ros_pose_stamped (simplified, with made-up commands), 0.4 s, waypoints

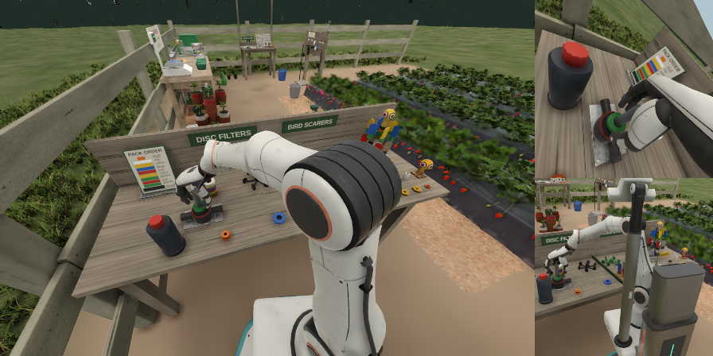R 513 411 103, 1 3 -100, 41 91 3, 63, tips 21 23 177, 34 107 178, 9 108 178, -14 59 82, -31 58 75. Base. Camera 24 153 670, 73 -4 -68, -6 -100 0
pose: {position: {x: 0.5134, y: 0.4111, z: 0.1032}, orientation: {x: 0.211, y: 0.977, z: 0.015, w: 0.003}}
gripper: {position: 0.0631}
thumb: {thumb_x: 0.0214, thumb_y: 0.0232, thumb_z: 0.1766}
index: {index_x: 0.0343, index_y: 0.1073, index_z: 0.1785}
middle: {middle_x: 0.0090, middle_y: 0.1078, middle_z: 0.1781}
ring: {ring_x: -0.0145, ring_y: 0.0594, ring_z: 0.0824}
little: {little_x: -0.0314, little_y: 0.0582, little_z: 0.0749}
base: {forward: 0.0000, left: 0.0000, turn_left: 0.000}

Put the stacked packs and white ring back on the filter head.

pose: {position: {x: 0.5564, y: 0.4029, z: 0.1564}, orientation: {x: 0.184, y: 0.983, z: 0.018, w: -0.005}}
gripper: {position: 0.0663}
thumb: {thumb_x: 0.0214, thumb_y: 0.0224, thumb_z: 0.1766}
index: {index_x: 0.0335, index_y: 0.1102, index_z: 0.1784}
middle: {middle_x: 0.0091, middle_y: 0.1098, middle_z: 0.1781}
ring: {ring_x: -0.0135, ring_y: 0.0554, ring_z: 0.0911}
little: {little_x: -0.0309, little_y: 0.0569, little_z: 0.0807}
base: {forward: -0.0001, left: -0.0001, turn_left: 0.000}
